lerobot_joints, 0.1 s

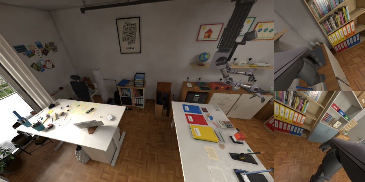R joints 28 -13 60 163 52 -171, 626 -23 219, 0 0 -100, 100 0 0, 96, tips 15 -12 123, 26 105 124, 5 106 125, -16 106 122, -40 102 103. L joints 15 27 76 2 -64 44, 533 550 271, 0 0 -100, -71 -71 0, 24, tips 15 -27 124, 22 -66 125, 5 -66 126, -11 -40 66, -27 -38 60. Torso joints 771. Base. Camera 143 -2033 1220, -61 56 -57, 70 71 -6
{"right_j1.pos": 28.1, "right_j2.pos": -13.5, "right_j3.pos": 59.5, "right_j4.pos": 163.0, "right_j5.pos": 51.7, "right_j6.pos": -171.3, "right_grip.pos": 100, "right_thumb_x.pos": 15.0, "right_thumb_y.pos": -12.0, "right_thumb_z.pos": 123.1, "right_index_x.pos": 25.9, "right_index_y.pos": 105.4, "right_index_z.pos": 124.4, "right_middle_x.pos": 5.0, "right_middle_y.pos": 106.3, "right_middle_z.pos": 125.3, "right_ring_x.pos": -16.1, "right_ring_y.pos": 106.2, "right_ring_z.pos": 121.7, "right_little_x.pos": -39.7, "right_little_y.pos": 102.0, "right_little_z.pos": 103.2, "left_j1.pos": 15.2, "left_j2.pos": 27.4, "left_j3.pos": 75.8, "left_j4.pos": 1.6, "left_j5.pos": -64.2, "left_j6.pos": 43.9, "left_grip.pos": 25, "left_thumb_x.pos": 15.2, "left_thumb_y.pos": -27.3, "left_thumb_z.pos": 124.4, "left_index_x.pos": 22.2, "left_index_y.pos": -66.3, "left_index_z.pos": 125.2, "left_middle_x.pos": 5.0, "left_middle_y.pos": -66.3, "left_middle_z.pos": 125.6, "left_ring_x.pos": -11.3, "left_ring_y.pos": -40.1, "left_ring_z.pos": 66.2, "left_little_x.pos": -27.0, "left_little_y.pos": -37.6, "left_little_z.pos": 59.9, "t1.pos": 770.9, "forward.pos": 0.0, "left.pos": 0.0, "turn_left.pos": 0.0}

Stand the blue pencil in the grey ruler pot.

{"right_j1.pos": 28.1, "right_j2.pos": -13.5, "right_j3.pos": 59.6, "right_j4.pos": 162.9, "right_j5.pos": 51.7, "right_j6.pos": -171.3, "right_grip.pos": 100, "right_thumb_x.pos": 15.0, "right_thumb_y.pos": -12.0, "right_thumb_z.pos": 123.1, "right_index_x.pos": 25.9, "right_index_y.pos": 105.4, "right_index_z.pos": 124.4, "right_middle_x.pos": 5.0, "right_middle_y.pos": 106.3, "right_middle_z.pos": 125.3, "right_ring_x.pos": -16.1, "right_ring_y.pos": 106.2, "right_ring_z.pos": 121.8, "right_little_x.pos": -39.7, "right_little_y.pos": 102.0, "right_little_z.pos": 103.2, "left_j1.pos": 11.7, "left_j2.pos": 33.6, "left_j3.pos": 75.8, "left_j4.pos": 6.3, "left_j5.pos": -63.0, "left_j6.pos": 47.8, "left_grip.pos": 25, "left_thumb_x.pos": 15.3, "left_thumb_y.pos": -27.3, "left_thumb_z.pos": 124.4, "left_index_x.pos": 22.0, "left_index_y.pos": -66.2, "left_index_z.pos": 125.9, "left_middle_x.pos": 5.0, "left_middle_y.pos": -66.2, "left_middle_z.pos": 125.7, "left_ring_x.pos": -11.3, "left_ring_y.pos": -40.8, "left_ring_z.pos": 66.3, "left_little_x.pos": -27.0, "left_little_y.pos": -38.3, "left_little_z.pos": 59.5, "t1.pos": 770.9, "forward.pos": 0.0, "left.pos": 0.1, "turn_left.pos": 0.0}
